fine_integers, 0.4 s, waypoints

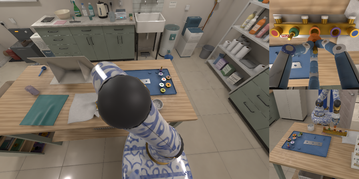R 369 267 1025, 0 0 -100, 56 83 0, 4, tips 0 -9 146, 11 5 147, -8 4 147. Base. Head -4 54. Camera 13 146 1588, 59 -4 -81, -7 -100 0
36856,26691,102517,9201,30030,76,409,0,-886,14573,1051,548,14656,-828,447,14668,0,0,0,-698,9431

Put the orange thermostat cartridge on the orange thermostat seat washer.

36855,26620,100195,9177,29962,596,0,0,178,14009,-734,-357,13560,958,-375,13567,1,3,1,-693,9428
